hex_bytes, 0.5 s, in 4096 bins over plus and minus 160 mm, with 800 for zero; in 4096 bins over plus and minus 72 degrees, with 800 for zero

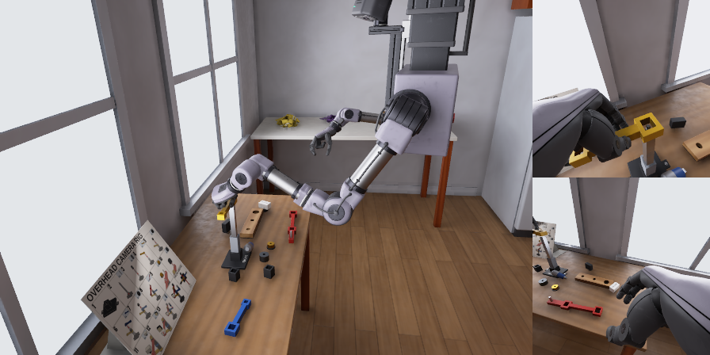R 244 599 1747, -12 88 -45, -97 0 26, 48, tips 15 16 124, 23 78 126, 5 79 125, -11 40 66, -27 38 59. L -175 614 1246, 6 91 42, 98 3 -19, 10, tips 15 -34 123, 21 -58 125, 5 -58 124, -12 -43 56, -28 -40 51. Base. Camera 897, -2 38 92, 100 5 0

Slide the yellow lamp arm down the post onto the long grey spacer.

8008008008008008008058008008008008008008008008008008008008008008007C480F8828067ED804FFF800800800800800800800800800800800800800800800800800800
